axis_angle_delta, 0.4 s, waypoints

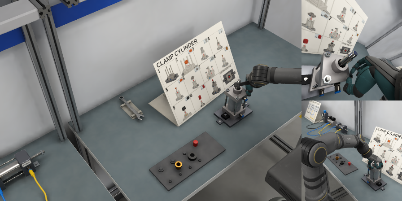R 430 50 140, 0 0 -100, 70 -71 -1, 8, tips 14 24 91, 16 52 92, 6 38 56. Base. Camera -191 990 1220, 56 -40 -72, -61 -79 -3

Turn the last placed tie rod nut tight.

position: 0.0 0.0 0.0; gripper: 0.4; thumb: -0.9 0.3 0.0; index: 0.8 -0.4 0.0; middle: 0.0 0.0 0.3
base: 0.0 0.0 0.0
